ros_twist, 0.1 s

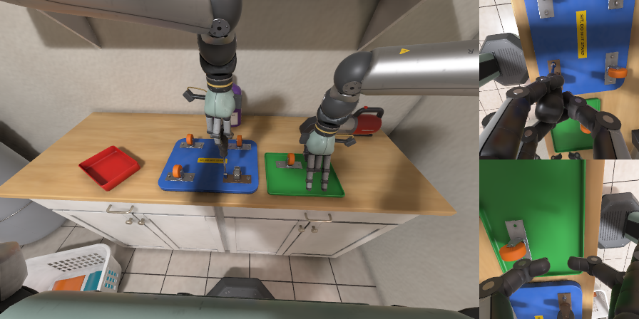R 506 -221 121, 0 1 -100, -100 1 0, 20, tips 0 -20 129, 23 100 132, 0 18 131, -23 101 131. L 518 66 236, 4 3 -100, 98 -20 3, 24, tips 0 10 144, 23 -3 147, 0 -31 146, -23 10 141. Base. Camera 134 2 543, 68 3 -74, 4 -100 0

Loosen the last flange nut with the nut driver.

right_twist: {linear: {x: 0.000, y: 0.000, z: 0.000}, angular: {x: 0.00, y: 0.00, z: 0.00}}
right_gripper: {position: 0.020}
right_thumb: {thumb_x: 0.000, thumb_y: 0.000, thumb_z: 0.000}
right_index: {index_x: 0.000, index_y: 0.000, index_z: 0.000}
right_middle: {middle_x: 0.000, middle_y: 0.000, middle_z: 0.000}
right_ring: {ring_x: 0.000, ring_y: 0.000, ring_z: 0.000}
left_twist: {linear: {x: -0.006, y: 0.022, z: 0.000}, angular: {x: 0.00, y: -0.01, z: 2.14}}
left_gripper: {position: 0.009}
left_thumb: {thumb_x: 0.000, thumb_y: 0.000, thumb_z: 0.000}
left_index: {index_x: 0.000, index_y: 0.000, index_z: 0.000}
left_middle: {middle_x: 0.000, middle_y: 0.000, middle_z: 0.000}
left_ring: {ring_x: 0.000, ring_y: 0.000, ring_z: 0.000}
cmd_vel: {linear: {x: 0.000, y: 0.000}, angular: {z: 0.00}}
